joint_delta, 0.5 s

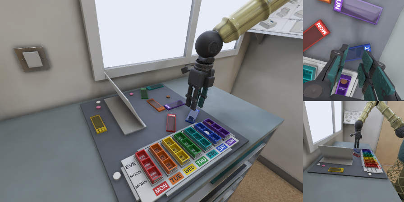R joints 147 38 18 121 -59 -49 62, 622 -289 76, 0 1 -100, -31 -95 0, 30. Torso joints 625. Base. Camera 447 229 398, 52 -67 -53, -77 -64 4

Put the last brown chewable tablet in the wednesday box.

R411494543335540452397500 T499 B500500500
